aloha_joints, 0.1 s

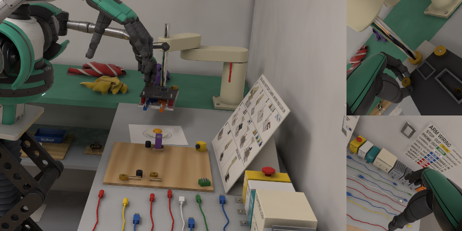R joints 13 99 35 94 98 -95 9, 393 -472 455, 0 0 -100, 100 0 0, 96, tips 15 -12 123, 21 106 124, 4 106 125, -13 107 122, -28 104 102. L joints 110 102 -109 116 -132 89 -87, 366 556 133, 0 1 -100, -23 -97 -1, 17, tips 16 -30 124, 24 -63 125, 6 -62 124, -9 -41 58, -21 -41 53. Torso joints 291. Base. Camera 565 -1638 713, -4 95 -31, 99 7 8
[1.914, 1.778, -1.907, 2.027, -2.306, 1.553, -1.525, 0.17, 0.016, -0.030, 0.124, 0.024, -0.063, 0.125, 0.006, -0.062, 0.124, -0.009, -0.041, 0.058, -0.021, -0.041, 0.053, 0.218, 1.724, 0.613, 1.634, 1.712, -1.661, 0.151, 1.00, 0.015, -0.012, 0.123, 0.021, 0.106, 0.124, 0.004, 0.106, 0.125, -0.013, 0.107, 0.122, -0.028, 0.104, 0.102, 0.291, 0.000, 0.000, 0.000]

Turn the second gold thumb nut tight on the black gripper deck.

[1.948, 1.920, -1.912, 2.068, -2.286, 1.294, -1.946, 0.02, 0.015, -0.044, 0.120, 0.023, -0.055, 0.123, 0.005, -0.056, 0.123, -0.010, -0.042, 0.057, -0.021, -0.041, 0.051, 0.218, 1.720, 0.611, 1.637, 1.708, -1.659, 0.152, 1.00, 0.015, -0.012, 0.123, 0.021, 0.106, 0.124, 0.004, 0.106, 0.125, -0.013, 0.107, 0.122, -0.028, 0.104, 0.102, 0.293, 0.000, 0.000, 0.000]
